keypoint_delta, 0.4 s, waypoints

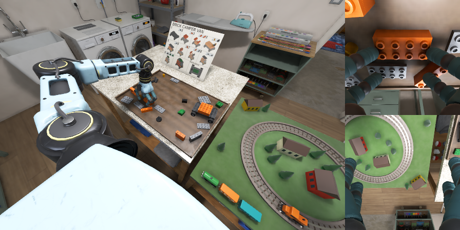R 445 108 194, 0 100 0, -76 0 65, 112, tips 19 -66 131, 19 66 131, -19 66 131, -19 -66 131. L -159 497 480, -13 98 -15, 75 0 -66, 53, tips 19 35 118, 19 -35 117, -19 -34 117, -19 35 118. Base. Head 40 53. Camera 1408, 0 80 60, 100 0 0

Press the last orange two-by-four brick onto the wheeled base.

R500500500i500500500m500500500 L500503499497501504503500498t500501500i500503497m500503498r500496498 B500500500
